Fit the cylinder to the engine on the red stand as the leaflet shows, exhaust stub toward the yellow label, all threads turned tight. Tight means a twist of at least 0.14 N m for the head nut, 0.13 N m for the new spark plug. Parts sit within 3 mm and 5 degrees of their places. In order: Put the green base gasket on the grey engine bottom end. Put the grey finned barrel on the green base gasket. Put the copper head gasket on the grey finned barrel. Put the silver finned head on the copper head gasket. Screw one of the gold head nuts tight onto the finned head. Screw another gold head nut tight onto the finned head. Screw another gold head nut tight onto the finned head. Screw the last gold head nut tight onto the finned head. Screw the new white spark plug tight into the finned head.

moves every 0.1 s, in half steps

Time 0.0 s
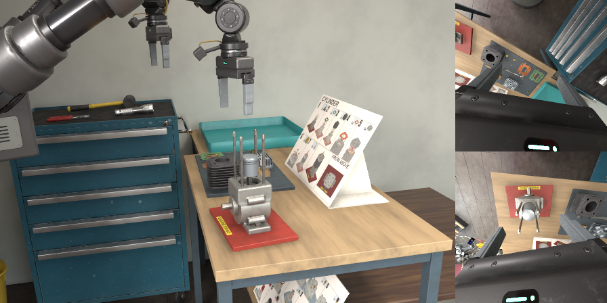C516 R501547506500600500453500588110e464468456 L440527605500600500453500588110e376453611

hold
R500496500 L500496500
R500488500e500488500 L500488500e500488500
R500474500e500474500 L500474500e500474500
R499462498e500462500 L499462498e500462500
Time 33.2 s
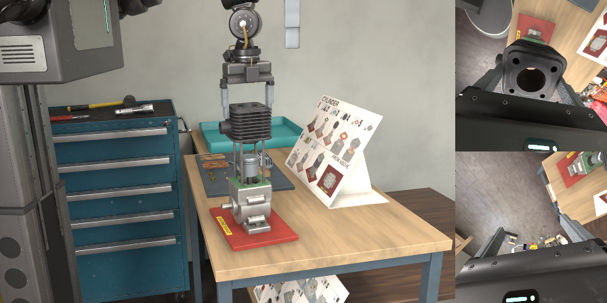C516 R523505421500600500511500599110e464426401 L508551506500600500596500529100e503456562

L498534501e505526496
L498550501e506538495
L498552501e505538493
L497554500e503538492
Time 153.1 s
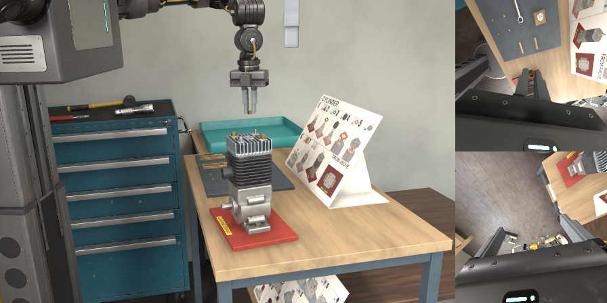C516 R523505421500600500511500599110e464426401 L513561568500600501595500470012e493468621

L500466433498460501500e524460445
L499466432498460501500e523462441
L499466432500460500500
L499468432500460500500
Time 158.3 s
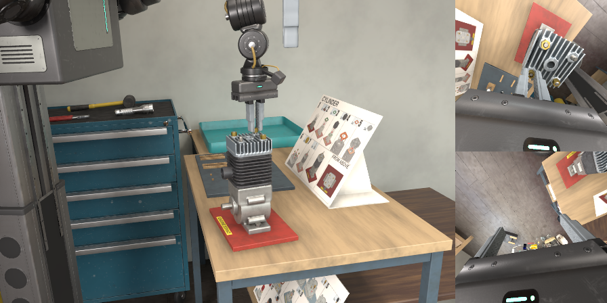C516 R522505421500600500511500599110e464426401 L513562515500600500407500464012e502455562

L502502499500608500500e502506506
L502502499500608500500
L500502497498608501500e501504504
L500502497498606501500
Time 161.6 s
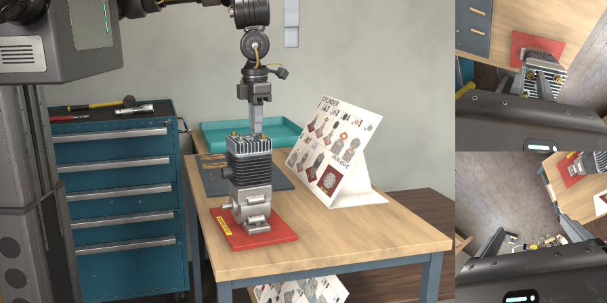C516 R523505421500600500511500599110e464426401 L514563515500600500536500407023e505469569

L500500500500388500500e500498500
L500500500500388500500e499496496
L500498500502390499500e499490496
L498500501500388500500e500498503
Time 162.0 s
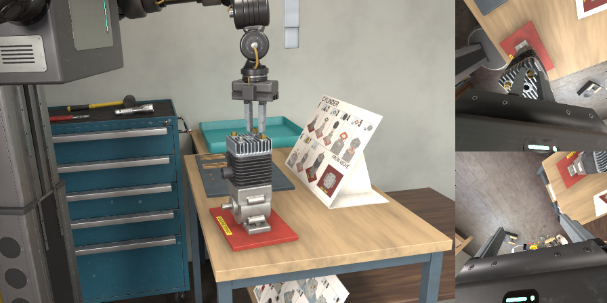C516 R523505421500600500511500599110e464426401 L514563515500600500592500461023e505468569

L500498500500388500500e500500500
L500498500500388500500e500496500
L500500500500388500500
L500502500500386500500e500504500
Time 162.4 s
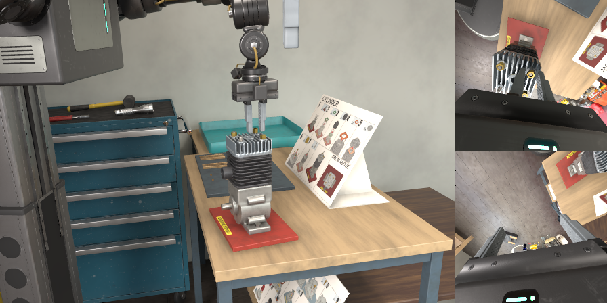C516 R523505421500600500511500599110e464426401 L514563515500600500592500539023e505469569

L500500500500394500500e500494500
L500500500500434500500
L498500501500474500500
hold
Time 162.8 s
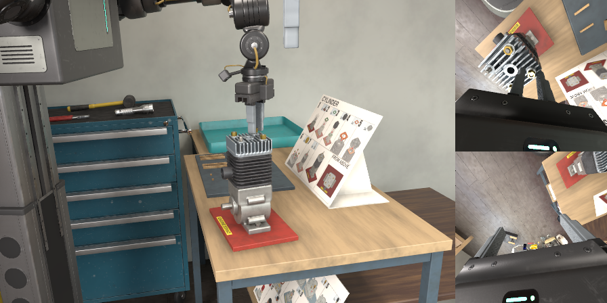C516 R523505421500600500511500599110e464426401 L514563515500600500561500579023e505468569

hold
L500500500500500500486
hold
hold
hold
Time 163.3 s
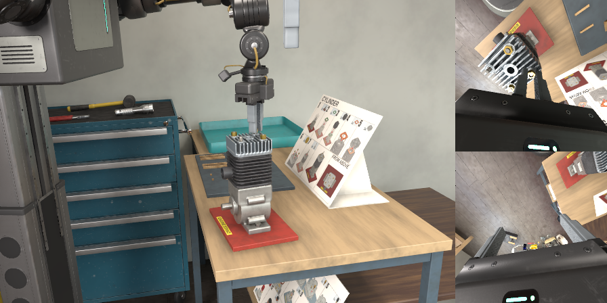C516 R523505421500600500511500599110e464426401 L514563515500600500561500579013e505468569

hold
hold
L500498500500508500500
L500500500500546500500
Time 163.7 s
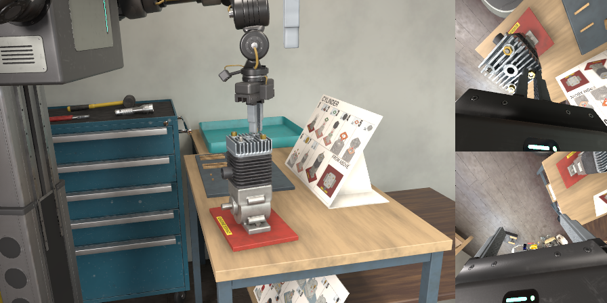C516 R523505421500600500511500599110e464426401 L514563515500600500562500578012e505468569

L500500500500586500500
L500500500500608500500e497474487
L500500500500610500500
L501500502500614500500
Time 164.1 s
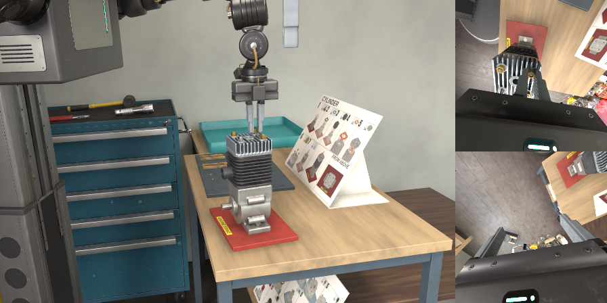C516 R522505421500600500511500599110e464426401 L513563515500600500599500511012e504464568

L501500502500612500500
L501500502500612500500e494472484
L501500502500612500500
L501500502502612499500
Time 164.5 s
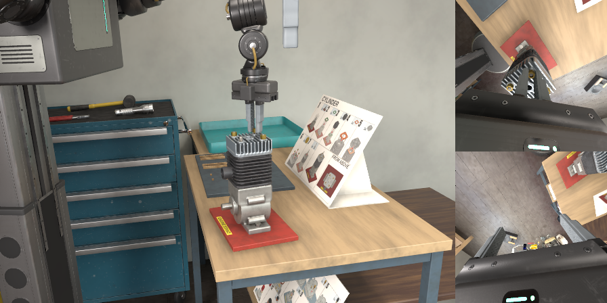C516 R522505421500600500511500599110e464426401 L513563515499600500577500436012e503459565

L503500500502612499500
L503500500500612500500
L503500500500612500500
L503500500500612500500e498490494
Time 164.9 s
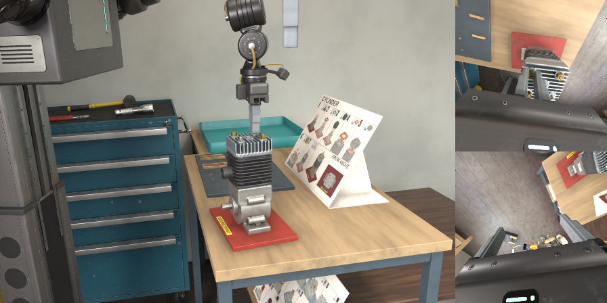C516 R522505421500600500511500599110e464426401 L513563515500600501507501400012e502455562

L504500499500614500500e501502504
L504500499499614498500
L504500499499612498500e500502500
L503500497500612500500
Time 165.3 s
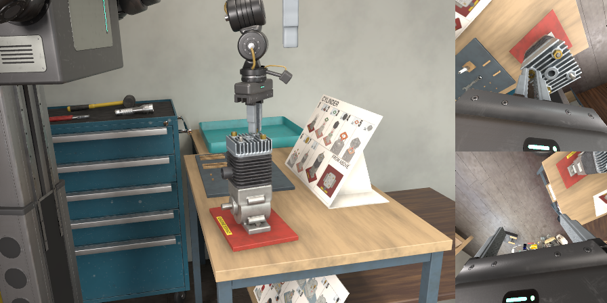C516 R522505421500600500511500599110e464426401 L513563515500600501433500426012e502455562

L503500497500612500500e501502504
L503500497500614500500
L503500497498612501500e502506506
L502500496497610500500
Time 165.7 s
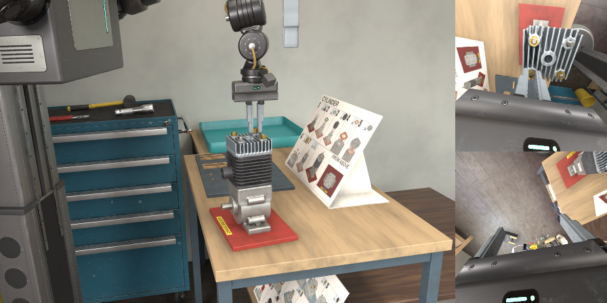C516 R522505421500600500511500599110e464426401 L513563515499600501400499497012e502455562

L502500496497612500500e502508506
L502500496500612500500
L500500497500612500500e501504502
L500500497500612500500
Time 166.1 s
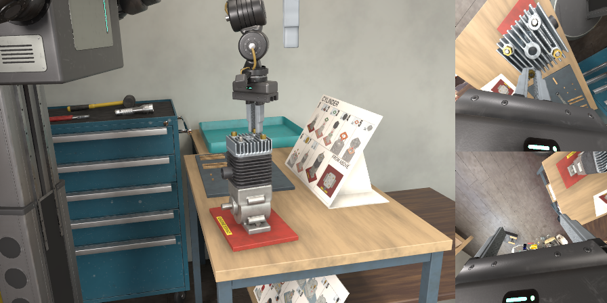C516 R523505421500600500511500599110e464426401 L514563515500600501429500570012e502455562

L500500497498606501500
L500500497498568501500
hold
L499500498500504500500
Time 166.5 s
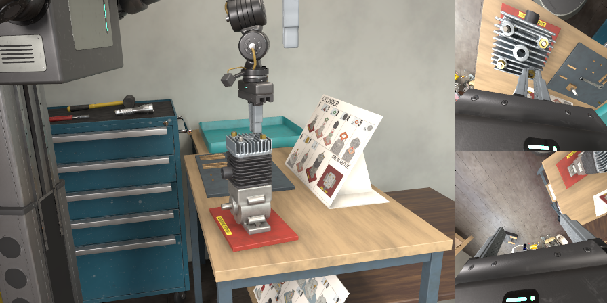C516 R522505421500600500511500599110e464426401 L514563515500600500462500593012e502453561

hold
L499500498500500500511
hold
hold
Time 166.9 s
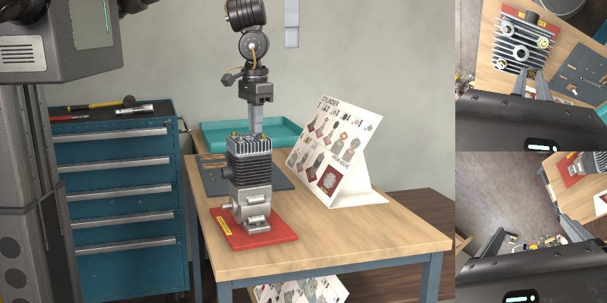C516 R523505421500600500511500599110e464426401 L514563515500600500462500593023e502453561

hold
L500500500500492500500
L500500500500454500500
L501500502500414500500
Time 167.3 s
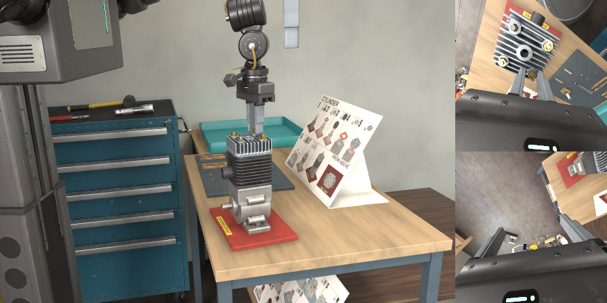C516 R523505421500600500511500599110e464426401 L514563515500600500444499583023e502454561

L501500502500392500500
L501500502499388498500
L498500501500388500500
L498500501500388500500
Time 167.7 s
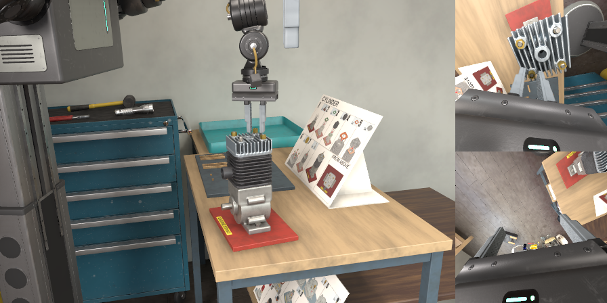C516 R523505421500600500511500599110e464426401 L514563515500600500401500517023e504460566

L499500498500390500500
L499500498502388499500
L500500500502386499500
L500500500500388500500e502520506
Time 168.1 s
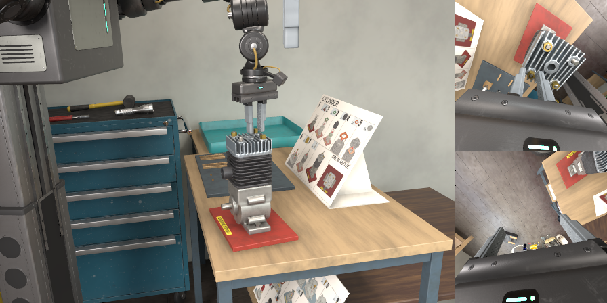C516 R523505421500600500511500599110e464426401 L514563515500600500419500441023e505465568

L500500500500388500500
L500500500500388500500
L498500501500388500500e501510504
L500498500500388500500e500498503
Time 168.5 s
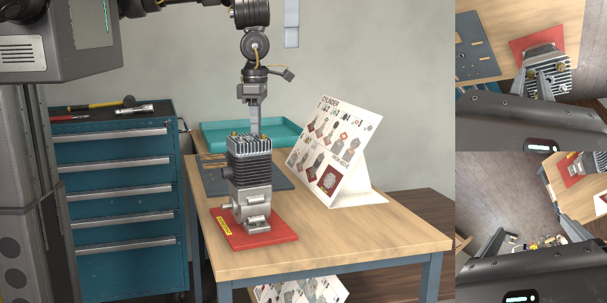C516 R523505421500600500511500599110e464426401 L514563515500600500477500403023e505469570

L500500500500388500500
L500500500502388499500e500500497
L500498500502388499500
L499500498500390500500e500494500
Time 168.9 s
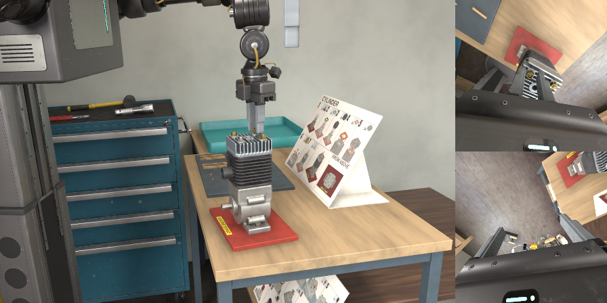C516 R523505421500600500511500599110e464425401 L514563515500600500562500422023e505469569

L498502501500386500500e500498500
L500498500500388500500e500498500
L500500500500388500500e500496500
L498502501500388500500
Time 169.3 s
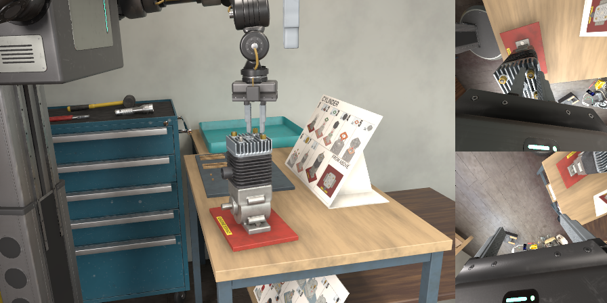C516 R523505421500600500511500599110e464426401 L514563515500600500600500490023e505469569

L500498500500388500500e500500500
L500500500500386500500e500498500
L500500500500386500500e500498500
L498500501500396500500e500498500
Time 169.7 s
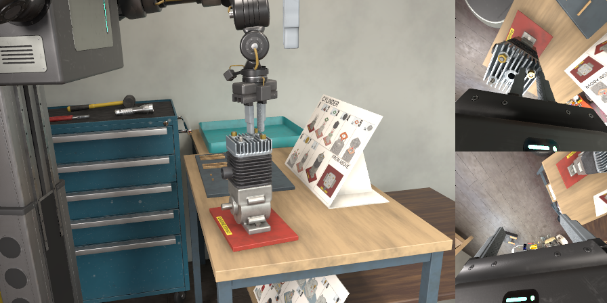C516 R523505421500600500511500599110e464426401 L514563515500600500576500565023e505469569

L500498500500432500500
hold
hold
hold
L500500500500500500486
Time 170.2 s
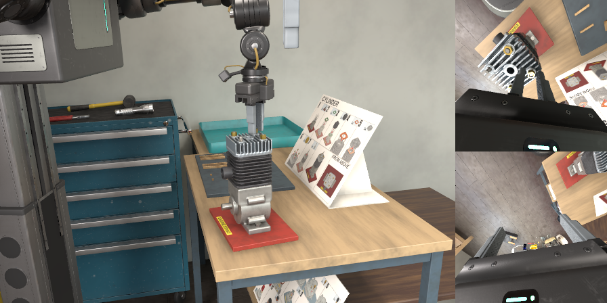C516 R523505421500600500511500599110e464426401 L514563515500600500561500579023e505469569

hold
hold
hold
L498500501500508500500
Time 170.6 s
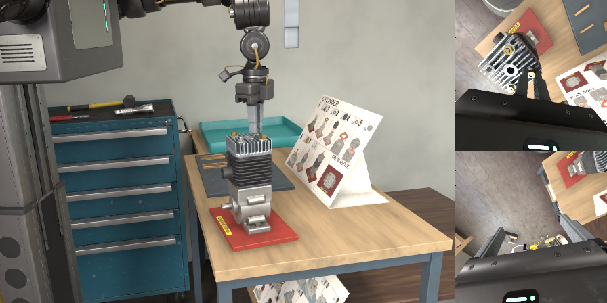C516 R523505421500600500511500599110e464426401 L514563515500600500561500579012e505469569

L498500501500546500500e499484498
L498500501500586500500
L498500501500608500500
L498500501500612500500e496474490
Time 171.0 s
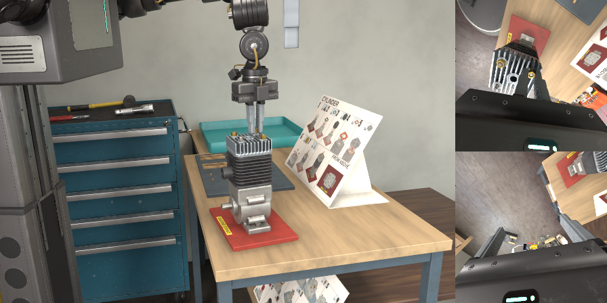C516 R523505421500600500512500599110e464426401 L514563515500600500595500530012e505466568

L501500502500614500500
L501500502500612500500
L501500502500612500500e495476488
L501500502500612500500
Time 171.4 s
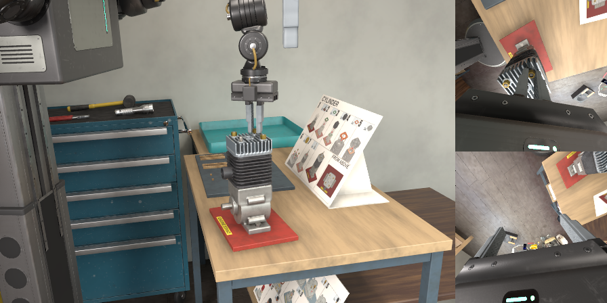C516 R522505421500600500511500599110e464426401 L513563515499600500588500452012e504461566

L503500503500612500500
L504500502502612499500e493472482
L504500502500612497500
L504500502499612498500e496488493
